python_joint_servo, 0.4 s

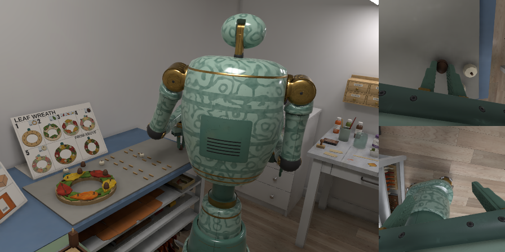R joints 5 4 -12 95 43 -118 52, 362 -196 789, 0 0 -100, 0 -100 0, 110. L joints 14 23 -11 93 67 -123 98, 409 310 840, 0 0 -100, 69 -73 0, 20. Torso joints 428. Base. Camera -1131 -106 1530, 92 22 -33, 25 -97 6
right.servo_j([0.086, 0.062, -0.207, 1.659, 0.759, -2.058, 0.905])
right.gripper.move(0.110)
left.servo_j([0.245, 0.398, -0.197, 1.632, 1.173, -2.147, 1.709])
left.gripper.move(0.020)
torso.move(0.428)
base.move(0.000, 0.000, 0.000)

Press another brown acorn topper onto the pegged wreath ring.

right.servo_j([0.085, 0.061, -0.207, 1.660, 0.759, -2.058, 0.906])
left.servo_j([0.165, 0.505, -0.082, 1.859, 1.459, -2.412, 1.893])
left.gripper.move(0.011)
